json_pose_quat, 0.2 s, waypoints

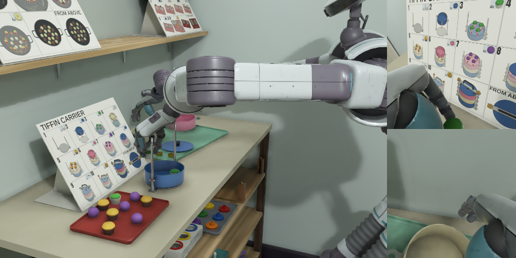R 938 -341 74, 1 0 -100, 78 -62 1, 119, tips 21 -37 138, 30 152 138, 6 152 139. L 770 81 115, 12 -25 -96, -72 -68 9, 13, tips 22 -34 152, 23 -80 154, 9 -55 79. Base. Camera 280 1416 635, 23 -93 -29, -97 -24 1
{"right": {"position": [0.938, -0.341, 0.074], "rotation": [0.002, 0.901, 0.434, 0.004], "gripper": 0.119, "thumb": [0.021, -0.037, 0.138], "index": [0.030, 0.152, 0.138], "middle": [0.006, 0.152, 0.139]}, "left": {"position": [0.770, 0.081, 0.115], "rotation": [0.093, 0.912, -0.386, 0.106], "gripper": 0.013, "thumb": [0.022, -0.034, 0.152], "index": [0.023, -0.080, 0.154], "middle": [0.009, -0.055, 0.079]}, "base": [0.000, 0.000, 0.000]}

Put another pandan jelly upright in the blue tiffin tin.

{"right": {"position": [0.937, -0.340, 0.071], "rotation": [0.001, 0.901, 0.435, 0.002]}, "left": {"position": [0.746, 0.047, 0.102], "rotation": [0.094, 0.911, -0.388, 0.102], "gripper": 0.000, "thumb": [0.022, -0.041, 0.151], "index": [0.024, -0.073, 0.153]}}
